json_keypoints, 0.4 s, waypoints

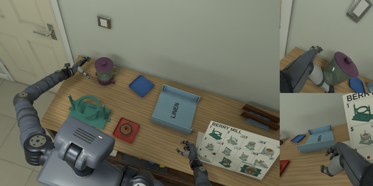R 414 -390 89, 25 72 -65, 95 -33 0, 22, tips 15 21 124, 15 73 125, 6 43 74, -10 40 66, -21 39 59. L 724 316 142, 35 -85 -39, -92 -39 2, 96, tips 15 36 106, 21 -130 107, 4 -130 108, -13 -131 105, -31 -125 84. Base. Camera -96 -194 1399, 51 9 -85, 31 -95 8
{"right": {"points": [384.2, -476.4, 167.3, 394.0, -383.2, 89.4, 434.1, -397.0, 89.5], "thumb": [15.3, 20.8, 124.0], "index": [15.3, 73.1, 125.3], "middle": [6.0, 43.3, 74.0], "ring": [-10.2, 40.2, 66.3], "little": [-21.3, 39.3, 59.3]}, "left": {"points": [682.7, 418.3, 188.5, 671.0, 293.6, 142.8, 778.0, 338.4, 140.5], "thumb": [15.1, 36.2, 106.0], "index": [20.7, -129.6, 107.1], "middle": [4.3, -130.5, 108.2], "ring": [-12.5, -130.8, 104.6], "little": [-30.6, -124.7, 83.8]}, "base": [0.0, 0.0, 0.000]}

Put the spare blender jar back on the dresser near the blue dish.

{"right": {"points": [384.2, -477.0, 167.0, 393.9, -383.8, 89.1, 434.2, -397.7, 89.2], "thumb": [15.2, 20.8, 123.9], "index": [15.0, 73.3, 125.0], "middle": [5.9, 43.7, 73.6], "ring": [-10.2, 40.3, 65.7], "little": [-21.1, 39.4, 59.0]}, "left": {"points": [654.2, 408.8, 244.8, 655.2, 294.9, 175.7, 754.1, 355.5, 174.5], "thumb": [15.3, 36.7, 105.9], "index": [20.6, -129.6, 106.7], "middle": [4.3, -130.6, 108.1], "ring": [-12.7, -131.0, 104.5], "little": [-30.6, -124.7, 83.7]}, "base": [0.1, 0.0, 0.000]}
